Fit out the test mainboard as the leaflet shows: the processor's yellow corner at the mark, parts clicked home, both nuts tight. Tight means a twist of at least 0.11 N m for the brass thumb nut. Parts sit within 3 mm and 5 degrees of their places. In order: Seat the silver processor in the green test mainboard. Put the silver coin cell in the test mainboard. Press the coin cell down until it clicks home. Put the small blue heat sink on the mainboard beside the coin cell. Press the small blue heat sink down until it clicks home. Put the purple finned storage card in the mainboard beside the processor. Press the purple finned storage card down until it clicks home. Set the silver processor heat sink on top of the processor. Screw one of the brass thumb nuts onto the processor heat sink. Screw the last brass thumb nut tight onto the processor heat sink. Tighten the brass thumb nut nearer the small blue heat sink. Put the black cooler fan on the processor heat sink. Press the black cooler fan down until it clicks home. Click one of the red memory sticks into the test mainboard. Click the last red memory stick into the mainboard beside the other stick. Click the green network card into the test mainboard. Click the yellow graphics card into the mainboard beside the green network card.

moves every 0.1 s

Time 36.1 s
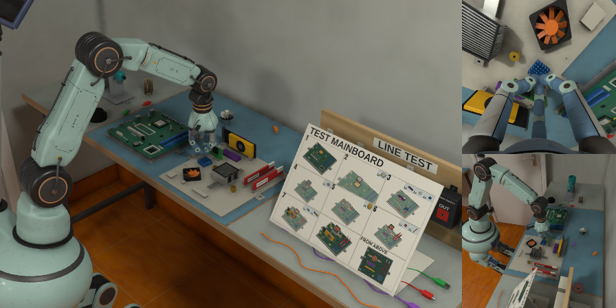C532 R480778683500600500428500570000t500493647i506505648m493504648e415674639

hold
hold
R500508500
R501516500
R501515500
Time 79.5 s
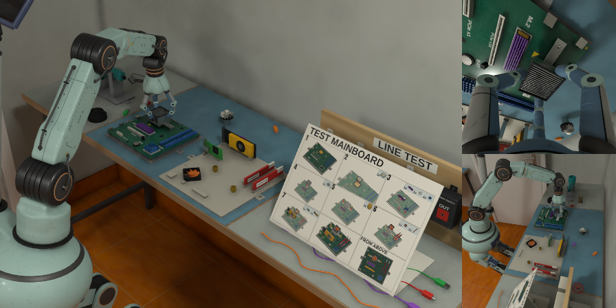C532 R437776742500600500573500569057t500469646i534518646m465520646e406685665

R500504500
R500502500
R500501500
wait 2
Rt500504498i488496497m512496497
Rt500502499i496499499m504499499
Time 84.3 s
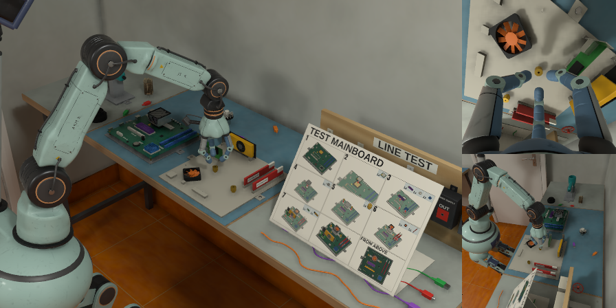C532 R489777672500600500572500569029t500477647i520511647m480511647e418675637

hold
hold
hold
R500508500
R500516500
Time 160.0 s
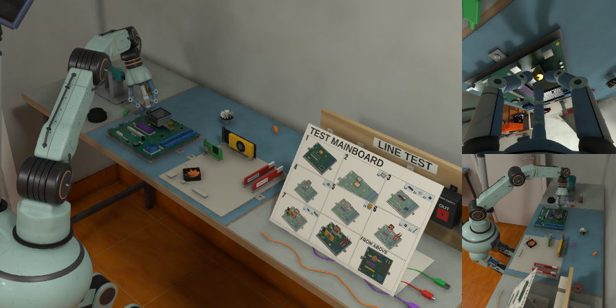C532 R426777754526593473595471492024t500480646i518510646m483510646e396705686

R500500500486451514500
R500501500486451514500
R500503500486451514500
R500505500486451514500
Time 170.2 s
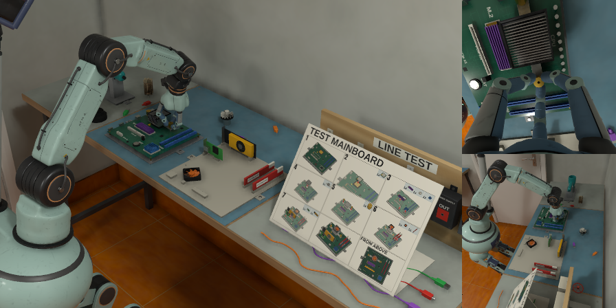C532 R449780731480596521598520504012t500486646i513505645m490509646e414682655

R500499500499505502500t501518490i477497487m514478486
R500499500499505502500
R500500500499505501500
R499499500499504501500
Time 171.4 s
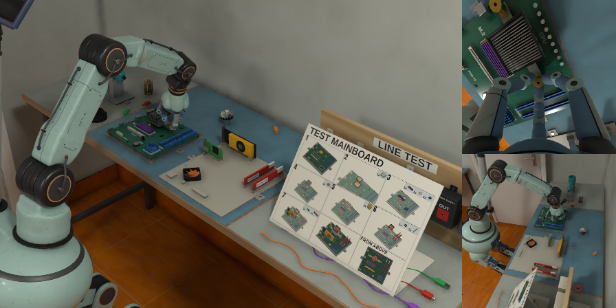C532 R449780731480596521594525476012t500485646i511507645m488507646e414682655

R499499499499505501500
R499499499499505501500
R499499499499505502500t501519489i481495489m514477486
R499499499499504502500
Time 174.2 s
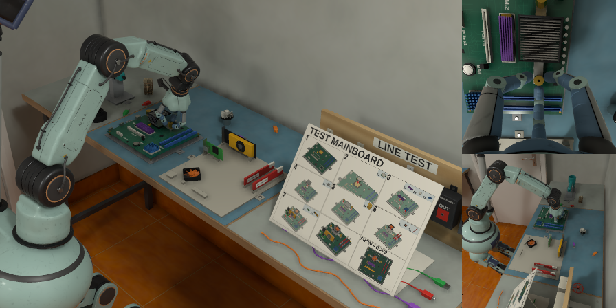C532 R450779731476594525592514537017t500482645i514508645m487508645e415682654

R499503501505457484500t500505498i493496497m507496497
R499502500502473490500t500498501i504503502m495503502
Rt500499501
R500500500500499500500i505502502m494503502
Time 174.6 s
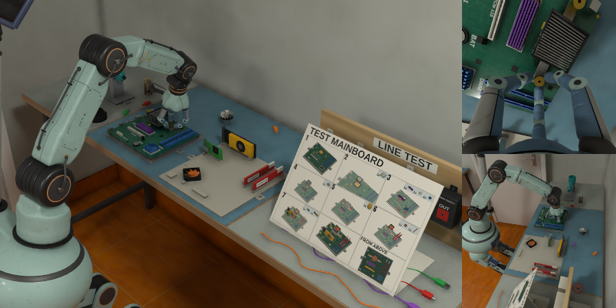C532 R449780731479596521576502565022t500480646i517510646m484509646e414682655

Rm497501501
Rt500504500i497498500m503498500
R500501500m504498500
R499501501t500505500i496497500m504498500
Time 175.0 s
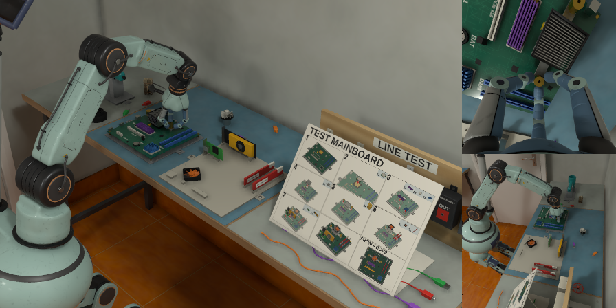C532 R449780731479596521576502565018t500483646i515509646m485508646e414682655

Rt500504500i496497500m504498500
Rt500499500i496497500m504498500
Rt500503498i497498498m504498498
Rt500510495i488493493m512493493
R500501500499505501500t500517492i481489487m519489487
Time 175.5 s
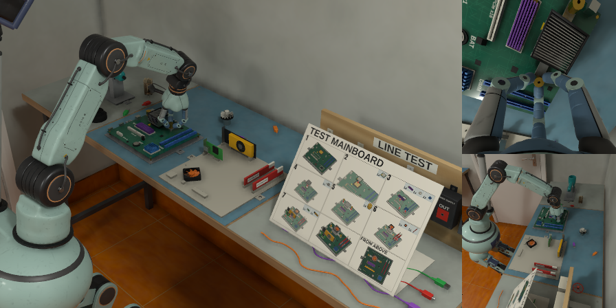C532 R449780731479596521576502565013t500485646i513508646m487507646e414682655

R500500500498511502500t500518490i479487485m521488485
R500500500497514503500t500517491m520489487
R500499500497514503500
R500499500497514503500m518488488
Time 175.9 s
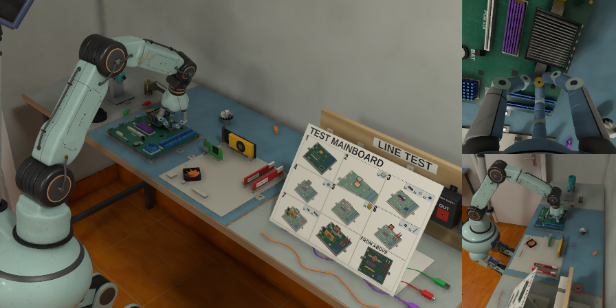C532 R449781731480596521587508548012t500486646i513506646m490508645e414682655

R500499501497514503500m517487488
R500499501498514503500
R500499501498513503500i477490486m515485489
R500499501498510502500
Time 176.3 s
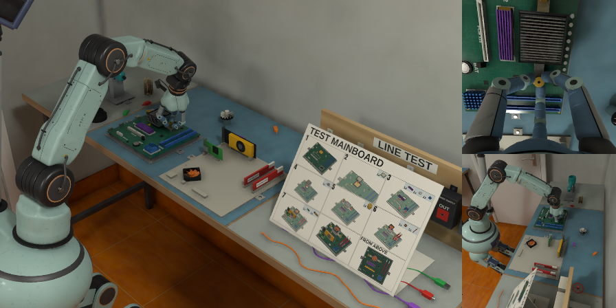C532 R449781731480596521594514530012t500485646i513505646m491509645e414682655

R500499501499507502500
R500499500499505501500i478493487m515483488
R500500499499505501500t500513494i484497492m509485492
R500499500499505501500t500514493i482496491m510484491
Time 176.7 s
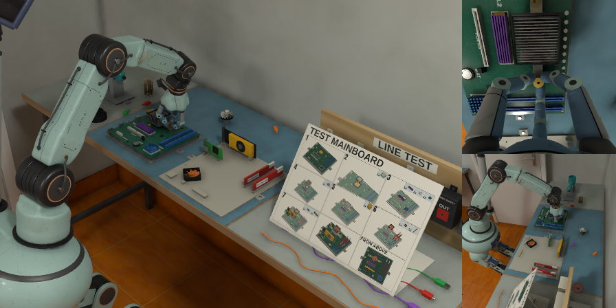C532 R449780731480596521596515522012t500485646i513504646m490509645e414682655

R500499500499505502500t500516491i480495489m512482489
R500500500499508502500t500518490i478494487m514481487
R500500499498511503500i478495487m514480487
R500499499498510502500
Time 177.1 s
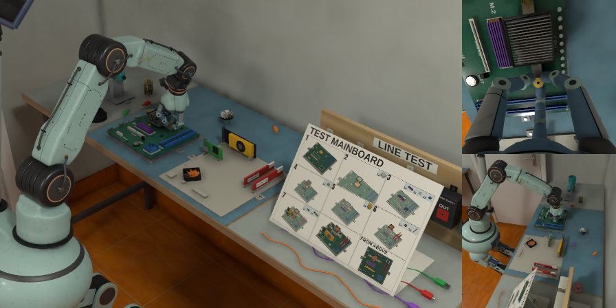C532 R449781731480596521598519509011t500485646i513504645m490509645e414682655

R500499500499507502500i477496487m513479488
R500499500499505501500
R500500500499505501500t501518490i477497487m512478487
R500500499499505501500
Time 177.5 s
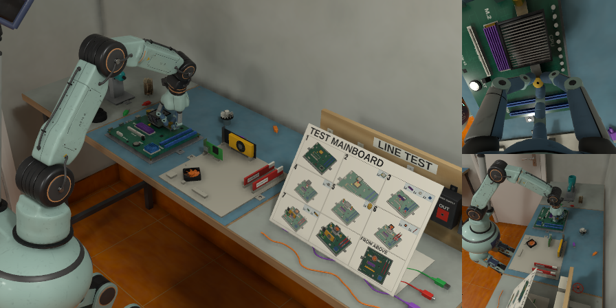C532 R449781732480596521598520502011t500485646i512504645m490509645e414682655

R500499499499505502500
R500499499499505502500t501518490m512477487
R500499499499505501500
R499499499499505501500
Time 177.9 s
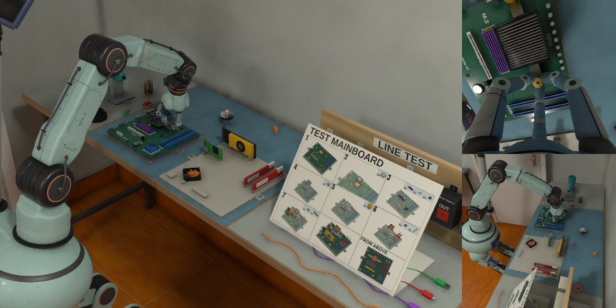C532 R449780732480596521598521494011t500485646i512505645m489508645e414682655

R499500499499505502500t501519490i478497488m511476487
R500500499499505502500
R499499499499505501500
R499500500500498500500
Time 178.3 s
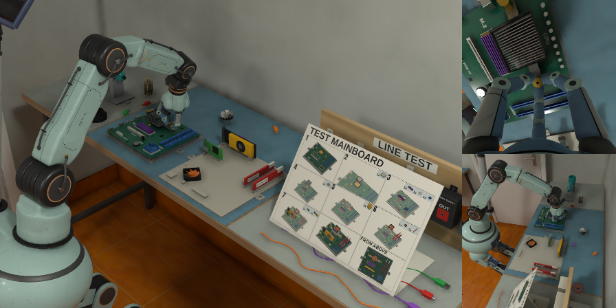C532 R449780732480596521597523489011t500485647i511506645m488507645e414682655

Rt501520489
R500500499501499500500
hold
R499500499
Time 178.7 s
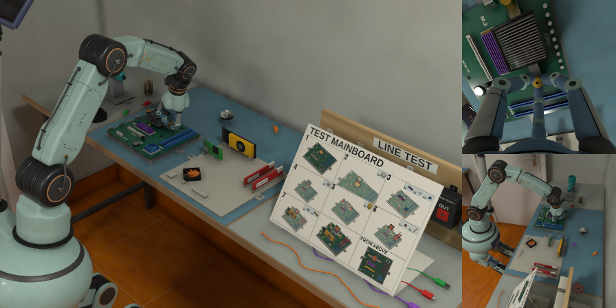C532 R450780732480596521597522492011t500484647i510506645m487506645e414682655

R499500499499503501500
R498500499498509502500t501519489i481495489m514479487
R498500499498511503500
R498500499499507502500t501520488
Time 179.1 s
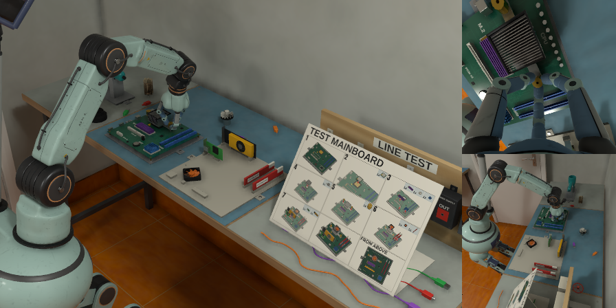C532 R450780732480596521595524481011t500485647i510506645m488506645e414682655

hold
hold
R499500500498507502500
R498499500497512504500
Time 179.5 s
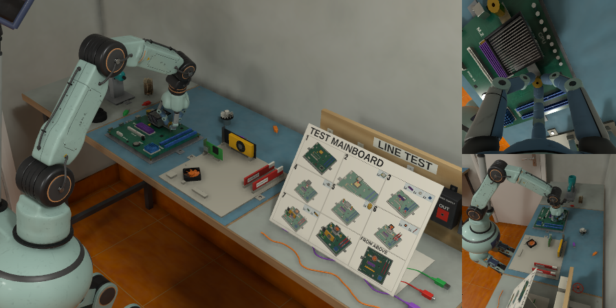C532 R450780732480596521593525473011t500485646i510506645m487507646e414682655

R498499499498509503500
hold
hold
R500500500500500500500
Ri482495490
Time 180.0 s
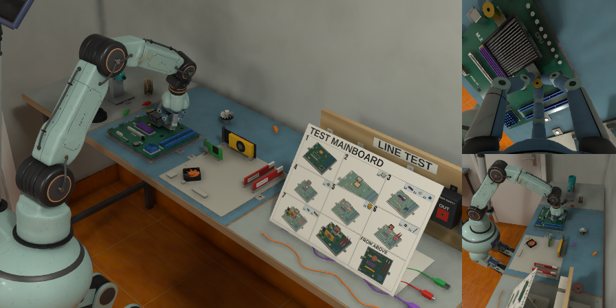C532 R450781732480596520592525469011t500485646i510506645m487507646e414682655

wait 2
Rt500517491i486495492m513482489
Rt500507496i494498497m506493496
Rt500499500i500501500m499500500
Rt500497500i502502500m497501500
Rt500497500i502502500m496501500
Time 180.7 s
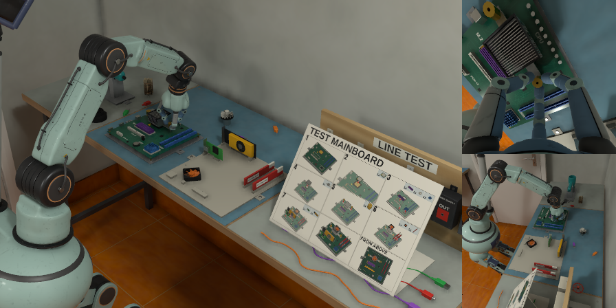C532 R450780732480596521592526469016t500482647i512506645m486509646e414682655

hold
Ri501501500
Ri502501500
Ri503502501
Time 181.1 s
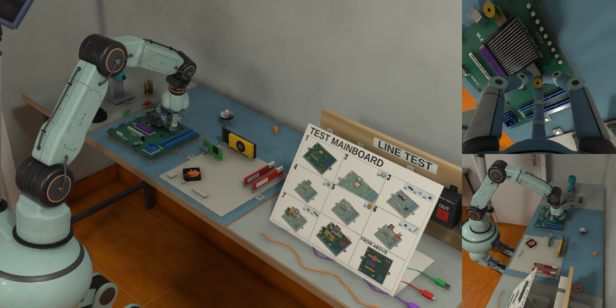C532 R449780732480596521591526469020t500480647i514508645m484509646e414682655

R499499500i503502501m499501501
R499498500500501501500t500499500
R499498500i502501501
hold
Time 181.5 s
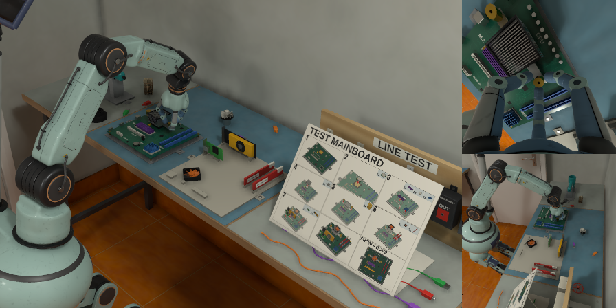C532 R449780732479596521591527468024t500480647i517510646m483510647e414682655

hold
R501492495501496498500t500497500i503502500m497502500
R503485489502491494500t500485500i514508500m487508500
R505483481504486488500t500475500i522513500m478513500
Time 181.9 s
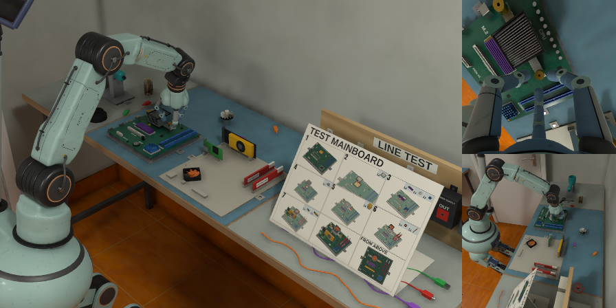C532 R450777729482596521594523474032t500475647i520512647m479512647e412679653

R506486476506482481500t500479500i519511500m481511500
R506490475508481476500
R505493475507482474500
R505495474505482474500
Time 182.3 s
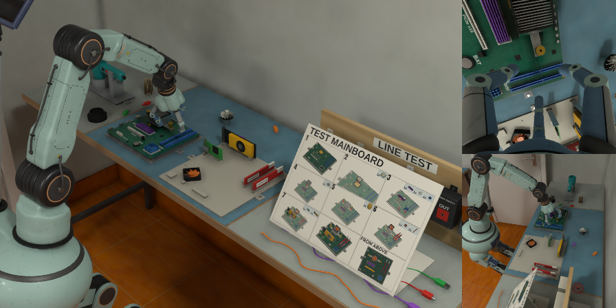C532 R453772718510595531599488504075t500454647i539523647m461522647e402669640

R506496473503480474500
R509496469499477475500
R511497465494474478500
R512498463490471482500
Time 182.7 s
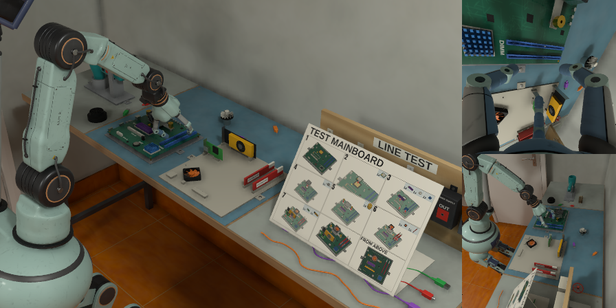C532 R458770704530589536581457540075t500454647i539523647m460523647e394663628

R512499461486470485500
R513499461484469487500
R513500462483469489500
R512501466482471496500
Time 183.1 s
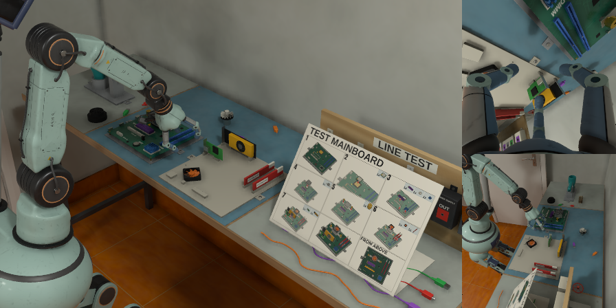C532 R463770687530591530546459579075t500454647i539523647m460523647e390661623

R511502469480473503500
R511503473481475509500
R511503475482477511500
R511504476484477511500
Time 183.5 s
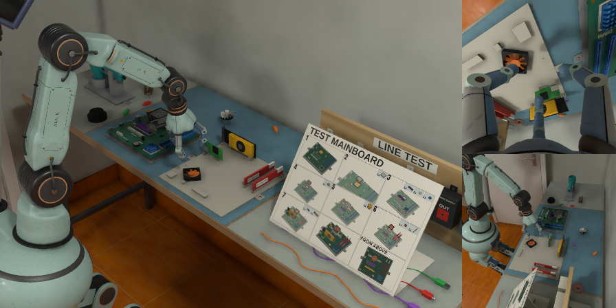C532 R467771675510599512515487598075t500454647i539523647m460523647e395663627

R510505476486478510500
R508508479490480507500
R506509482494483504500
R503510489497490501500
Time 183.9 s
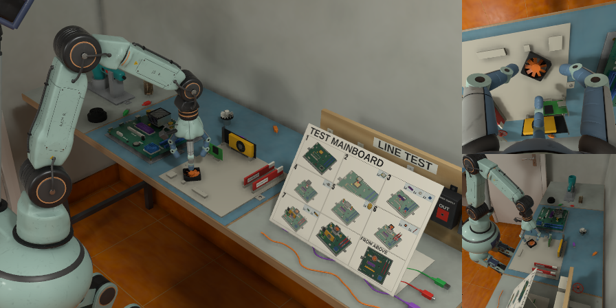C532 R470774666499600501489499599075t500454647i539523647m460523647e403666630

R502509495498496500500
R501506499
R500503500
hold
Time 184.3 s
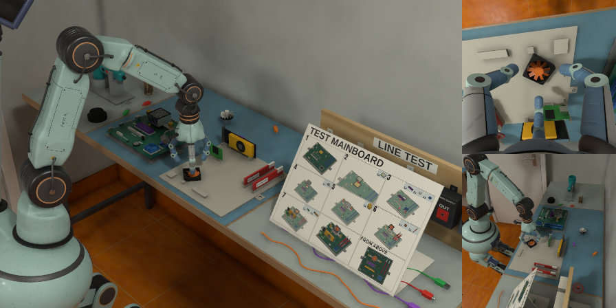C532 R470777665499600500487500599075t500454647i539523647m460523647e405667631

hold
hold
R500508500
R500516499
R500519499
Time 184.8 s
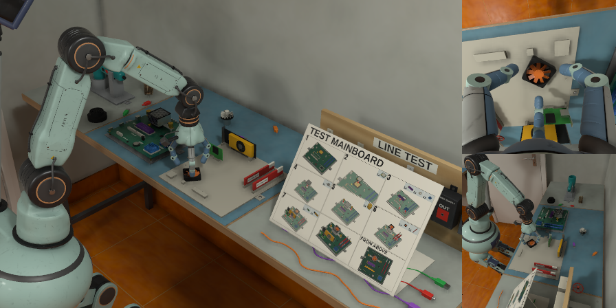C532 R470780665499600500487500599075t500454647i539523647m460523647e406668632

R500517500
R500513500
R500508500
R500504500
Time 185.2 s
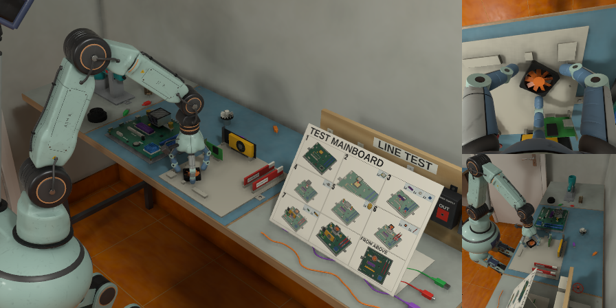C532 R470786665499600500487500599075t500454647i539523647m460523647e409669633

hold
hold
hold
Rt500505500i496497500m505498500
hold
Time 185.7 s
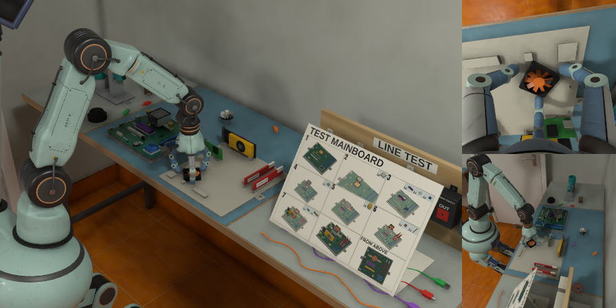C532 R470786665499600500487500599071t500456647i538522647m462522647e409669633

Rt500505500i496497500m504497500
Rt500506500i495498500m504497500
Rt500505500i495498500m505497500
Rt500506500i495498500
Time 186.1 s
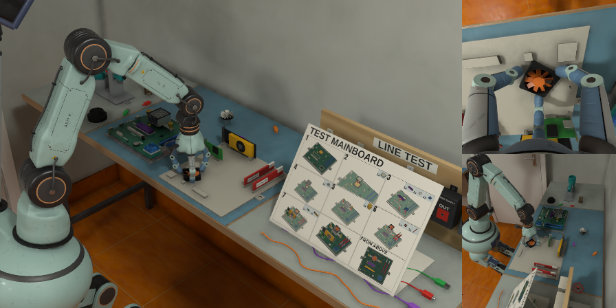C532 R470786665499600500487500599060t500463647i534519647m466519647e409669633

Rt500506500i499500500m501500500
Rt500506500
Rt500503500
Rt500503498i494496498m507496498
Rt500505498i490494497m510494497
hold
Ri491496498m509496498
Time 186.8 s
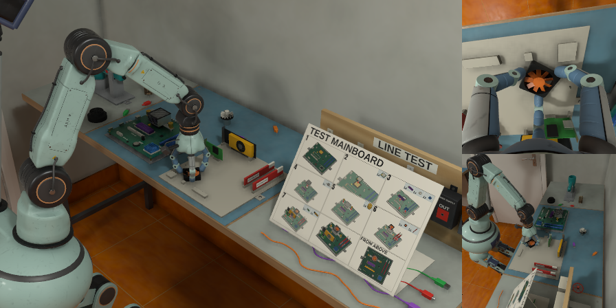C532 R470786665499600500487500599056t500467646i532518646m467519646e409669633

hold
hold
R497492506501499499500
R494484513502497497500
R489481523505494492500t500507498i493498498m509498498
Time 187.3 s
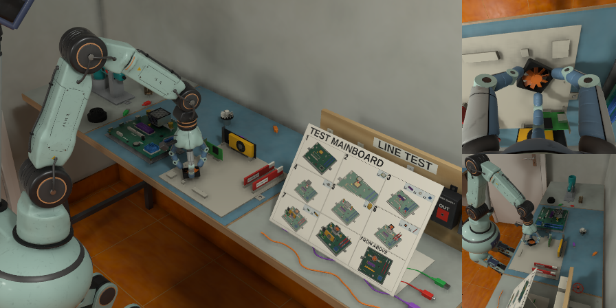C532 R469782668503600501484499599052t500462647i526515645m470516646e406668632

R485484532509492488500i497498499m506500499
R484488537513492484500m502499499
R487493538515492483500i500499500m501499500
R502502501499500501500
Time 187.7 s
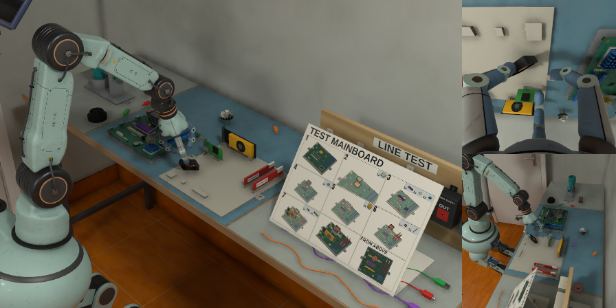C532 R463774679524596514475492596051t500458647i525514644m475515645e393663626

hold
Rt500508499i499500500m501499500
Rt500504500i497499500m502498500
Rt500503500m503498500
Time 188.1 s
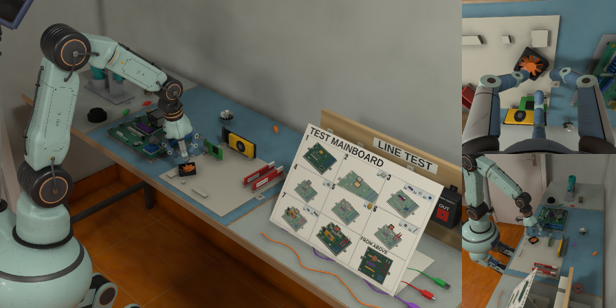C532 R464777676515598509478495597038t500474645i524514644m476514645e397664628

Rt500503500i497498500m503498500
Rt500503500i497498500m503498500
R500500500t500500502i501501502m500500502
Rt500501502i500500502m501500502
Rt500502501i499499502m502499501
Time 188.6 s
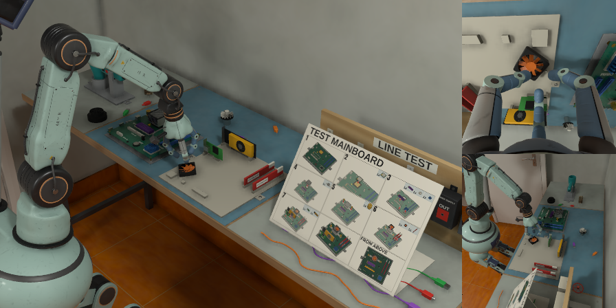C532 R465777676515598509478495597034t500476647i523513646m478513646e397664628

Rt500505500i497498501m504498500
Rt500505500i496498500m504498500
Rt500505500i495497500m504498500
Rt500505500i495497500m504498500
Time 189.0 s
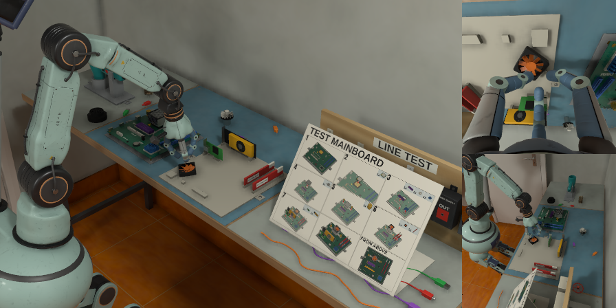C532 R465777676515598509478495597024t500482647i519511647m482511646e397664628

Rt500505500i496497500m504498500
Rt500505500i495497500m504498500
Rt500505500i495497500m504497500
Rt500505500i495498500m504497500
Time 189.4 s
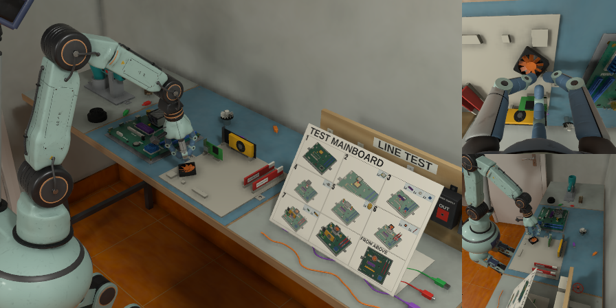C532 R465777676515598509478495597013t500488647i513507647m486508647e397664628

Rt500505500i495497500m504497500
Rt500505500i495497500m504498500
Rt500501500i499500500m500501500
R501496498499502503500t500483500i512507500m489507500
